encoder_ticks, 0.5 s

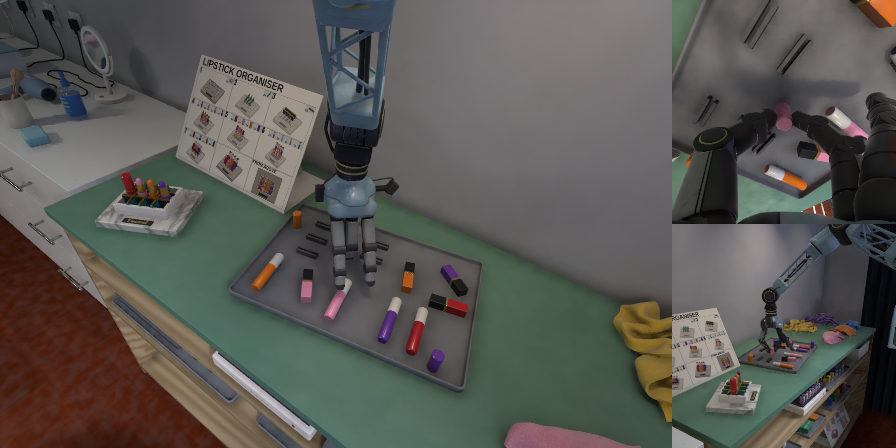R joints 40 64 34 90 131 -45 -23, 741 -219 51, -5 -2 -100, -76 -64 5, 14, tips 0 -20 175, 30 103 173, 0 18 177, -30 103 173. Torso joints 643. Camera 224 -422 581, 70 30 -65, 45 -89 8
2501,2772,2435,3074,3539,1534,1787,14,0,-20,175,30,103,173,0,18,177,-30,103,173,643

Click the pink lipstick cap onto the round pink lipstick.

2457,2705,2445,3153,3559,1543,1854,0,0,-5,169,30,98,175,0,-4,168,-30,97,176,644
